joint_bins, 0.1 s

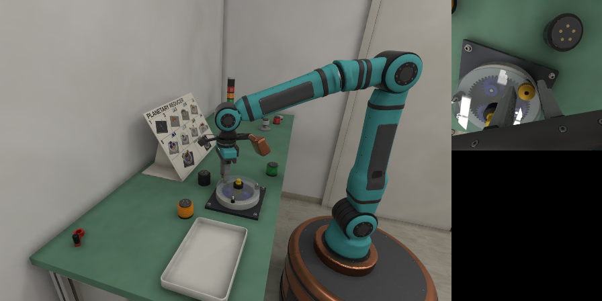R joints -25 -2 113 0 68 168, 563 238 71, 0 0 -100, 61 -79 0, 34. Camera 281 969 537, 32 -85 -42, -93 -37 4

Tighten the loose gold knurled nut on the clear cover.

128 128 128 128 128 128 79
